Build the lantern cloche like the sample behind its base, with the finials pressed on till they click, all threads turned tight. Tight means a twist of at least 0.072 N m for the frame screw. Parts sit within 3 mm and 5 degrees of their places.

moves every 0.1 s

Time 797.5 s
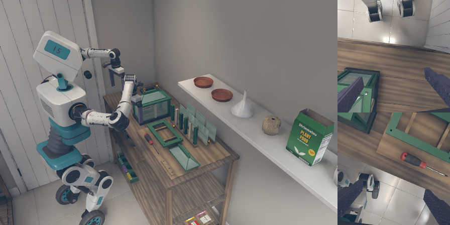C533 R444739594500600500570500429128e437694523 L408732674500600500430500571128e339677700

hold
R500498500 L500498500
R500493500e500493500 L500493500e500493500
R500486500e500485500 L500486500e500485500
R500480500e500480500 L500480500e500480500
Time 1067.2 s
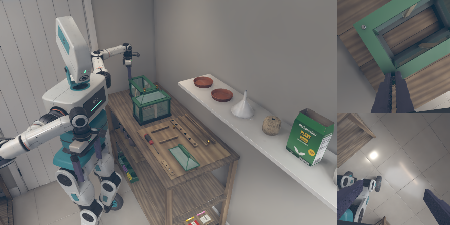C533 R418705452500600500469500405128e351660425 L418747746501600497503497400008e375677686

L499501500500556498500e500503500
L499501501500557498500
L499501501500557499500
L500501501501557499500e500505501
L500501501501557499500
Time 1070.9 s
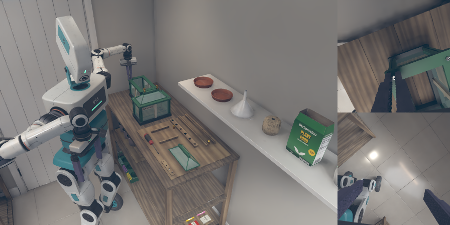C533 R418705452500600500469500405128e351660425 L418748746502600498595499530008e375674686

hold
hold
L500500500500500500500
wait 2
L499500500500523499500
L499500500500546499500
L500500500500555499500
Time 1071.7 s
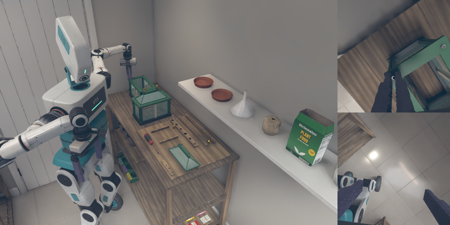C533 R418705452500600500469500405128e351660425 L418748746501600497600499497008e375675686

L500500500501555498500e499506501
L500500500501555498500
L500500500500555498500
L500500500500555499500e501506501
L500500500500555498500
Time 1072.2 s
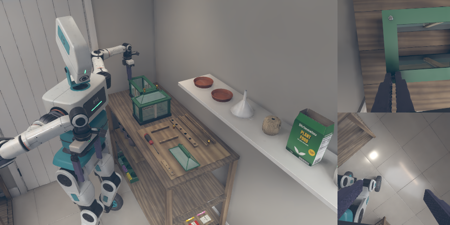C533 R418705452500600500469500405128e351660425 L418748746501600497547497412008e375677686

L500500500500556498500
L500500500500556498500
L500500500500555499500
L500500500500555499500e501504500
L500500500500555498500
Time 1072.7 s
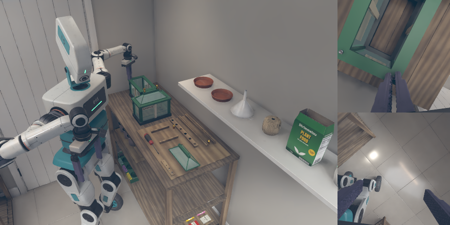C533 R418705452500600500469500405128e351660425 L418748746500600497447498415008e375678686

L500500500500555498500
L500500500500555498500
L500500500501555499500e500503501
L500500500501554499500
L500500500500549499510
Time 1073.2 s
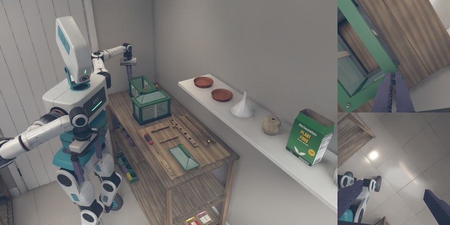C533 R418705452500600500469500405128e351660425 L418748746500600497400500502008e375679686

L500500500500532499500
L500500500500513499500
hold
L499500500500500500500
hold
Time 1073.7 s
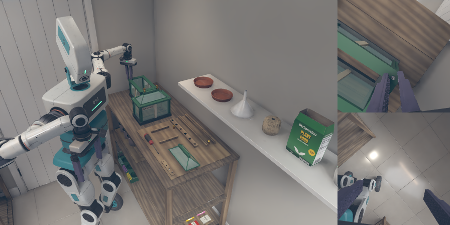C533 R418705452500600500469500405128e351660425 L418748746501600497405501531018e375679686

L500500500
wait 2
L500500500500477501500e500504500
L500500500500454501500
L500500500499446501500
L499500500499445501500
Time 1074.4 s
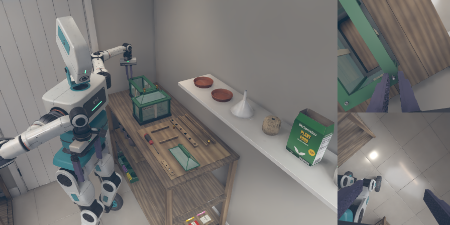C533 R418705452500600500469500405128e351660425 L418748746501600497403500477018e375679686

L500500500500445502500e500500500
L500500500500445502500
L501500499500444501500
L500500499500444501500
L499500500499445501500
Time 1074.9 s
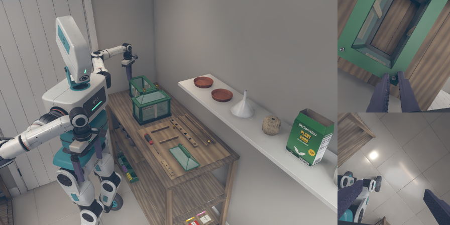C533 R418705452500600500469500405128e351660425 L418748746501600497471498404018e374678686

L500500500499445501500e500501500
L501500500500445502500
L501500500500445502500
L500500500500445501500
L500500500500445501500e498499499
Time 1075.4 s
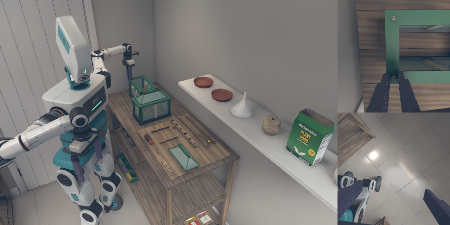C533 R418705452500600500469500405128e351660425 L418748746501600497568497427018e375676686

L500500500500445501500
L501499500499445501500
L500499500499446501500
L501500500500451502482e501498500
L500501500500468501500
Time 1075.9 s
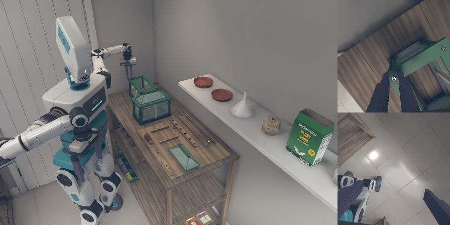C533 R418705452500600500469500405128e351660425 L418748746501600497598499519018e375675686

L501500500500487500500
hold
L500500500
L500500500500500500500
hold
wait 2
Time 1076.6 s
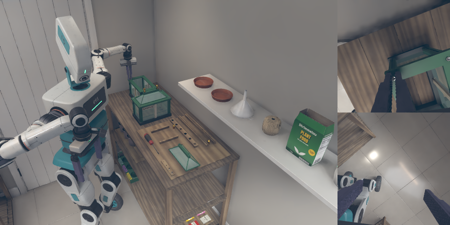C533 R418705452500600500469500405128e351660425 L418748746501600497595499530008e375675686

L500500500500523500500
L500500500500546499500
L499500500500554498500
L499500500501555498500e498504500
L499500500501555498500
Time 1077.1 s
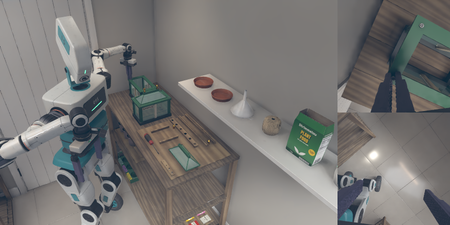C533 R418705452500600500469500405128e351660425 L418748746501600497585497447008e375676686

L500500500500555499500
L500500500500555499500e500506500
L500500500500556498500
L499500500500555498500
L499500500500555498500
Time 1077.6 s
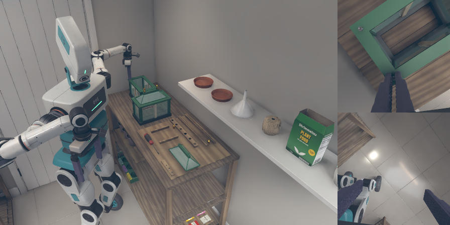C533 R418705452500600500469500405128e351660425 L418748746501600497497497400008e375678686

L499500500500555498500e500503500
L499500500501555499500
L499500501501555499500
L500500501500555499500e501504500
L500500500500555499500
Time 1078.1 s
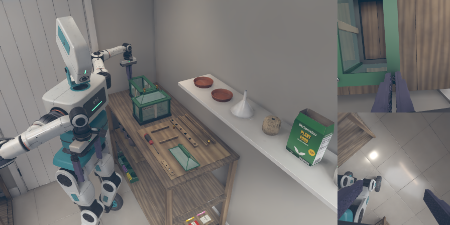C533 R418705452500600500469500405128e351660425 L418748746501600497412499452008e375679686

L500500500500555499500
L500500500500554498500
L501500500500550498510e500503500
L501500501500532499500
L501500501500513500500
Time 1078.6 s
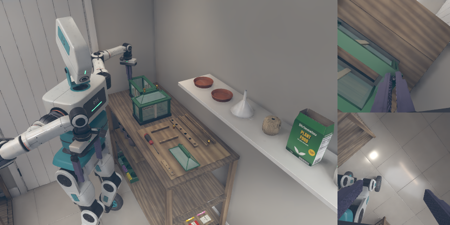C533 R418705452500600500469500405128e351660425 L418748746500600497405501530018e375680686

hold
hold
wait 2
L500500499500477500500
L499500499500454501500e498501500
L499500500499446501500
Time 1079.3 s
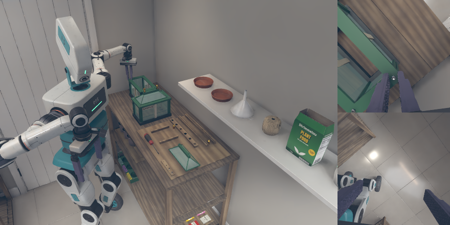C533 R418705452500600500469500405128e351660425 L418748746500600497400500497018e375679686

L500501500499445501500
L500500500500445502500
L499500500500445502500e500498500
L500500500500444501500
L500500500500444501500e499499500
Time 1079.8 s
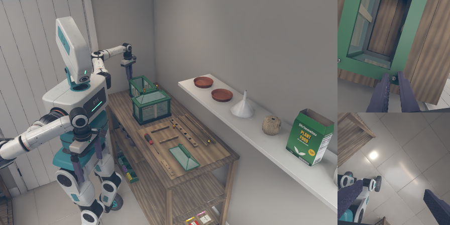C533 R418705451500600500469500405128e351660425 L418748746501600497452498412018e375678686

L500500500499445501500
L500500499499445501500e499500500
L500500499500445502500
L500500500500445502500
L501500500499445501500
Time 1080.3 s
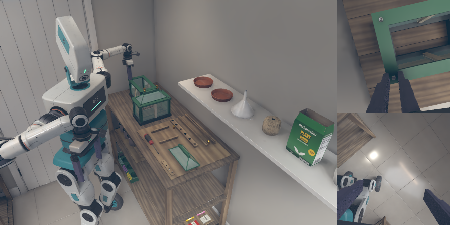C533 R418705452500600500469500405128e351660425 L418748746501600497552497415018e375677686

L501500500500445501500e500498500
L501500500500445501500
L500500500500445502500
L500500500499446502500e502496500
L501500500499451501482
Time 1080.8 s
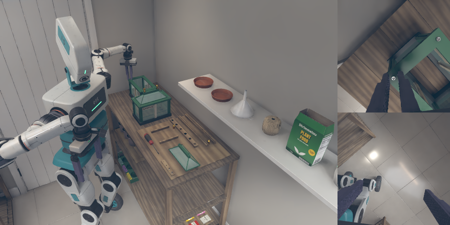C533 R418705452500600500469500405128e351660425 L418748746501600497600499501018e375675686

L500500500500468500500
L500500500500487500500
hold
hold
L500500500
hold
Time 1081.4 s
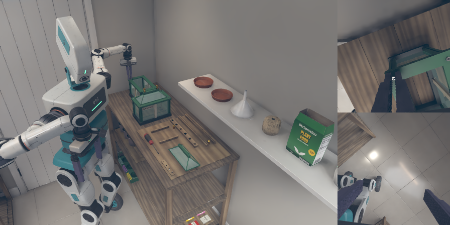C533 R418705452500600500469500405128e351660425 L418748746502600497595499530008e375674686

hold
L500500500500523500500e499503499
L500500500501546499500
L500500500501554499500
L499500500500555499500e500505500
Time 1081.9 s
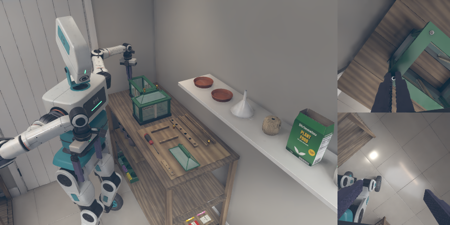C533 R418705452500600500469500405128e351660425 L418748746501600497594498466008e375675686

L499500500500555498500
L500500500500555498500
L500500500500555498500e500504500
L500500500500555498500
L500500500500555498500
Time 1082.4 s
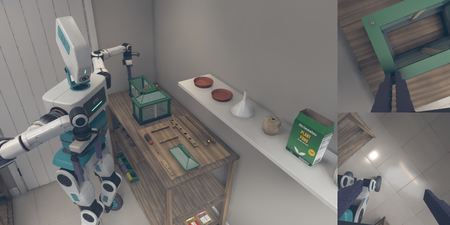C533 R418705452500600500469500405128e351660425 L418748746501600497518496402008e375677686

L500500500501555499500e499505500
L499500500501555499500
L500500500500555498500
L500500501500555498500
L500500501500555499500e501504500
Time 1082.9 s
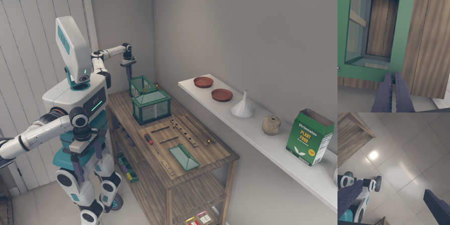C533 R418705452500600500469500405128e351660425 L418748746501600497424499435008e375678686

L500500500500555499500
L500500500500555499500
L500500500500554498500
L500500500500549498510e500503500
L500500500500531499500
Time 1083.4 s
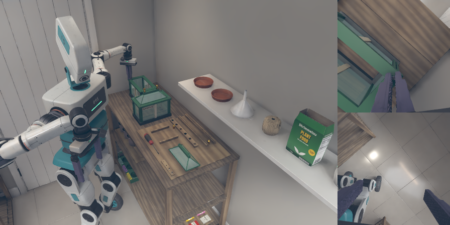C533 R418706451500600500469500405128e351660425 L418748746501600497403501525011e375679686

L500500500500513500500
L500500501500504500500
hold
hold
hold
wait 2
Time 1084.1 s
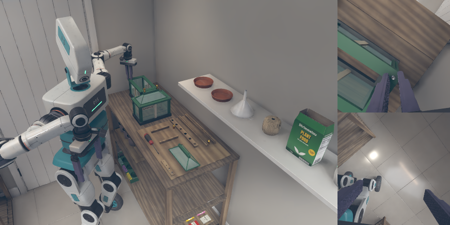C533 R418705452500600500469500405128e351660425 L418748746500600497405501531018e375680686

L500500500500477500500
L500500499500453501500e499499500
L499500499500445502500
L500500500499445502500e500501499
L500500500499445501500
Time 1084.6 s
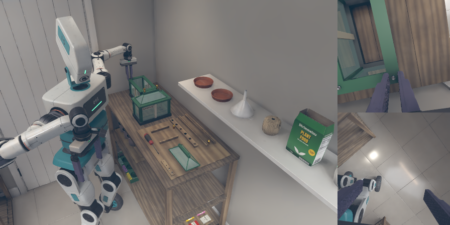C533 R418705452500600500469500405128e351660425 L418748746501600497415499447018e375679686

L500500500500445501500
L499500500500445502500
L500500499499445501500e500498500
L501500499500445501500
L500500500500445502500e500499500
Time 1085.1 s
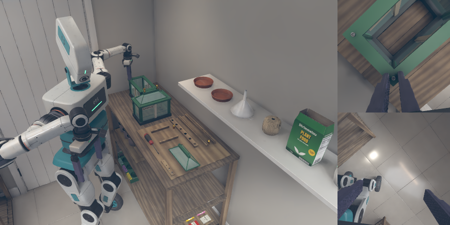C533 R418705452500600500469500405128e351660425 L418748746501600497503497400018e375678686

L500500500500445502500
L501500500500445501500
L500500500500445501500e499498500
L500500500499445501500
L501500500499445501500
